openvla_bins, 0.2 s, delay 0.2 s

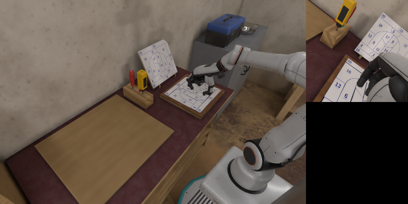R 256 -62 1000, -2 74 68, -76 -45 47, 36, tips 21 28 164, 22 107 168, 9 62 106, -14 57 94, -30 56 85. Base. Camera 744, 1 -74 -67

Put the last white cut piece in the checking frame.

124 123 125 128 128 128 88 127 128 128 128 128 128 128 128 128 128 128 128 128 128 128 128 128 128
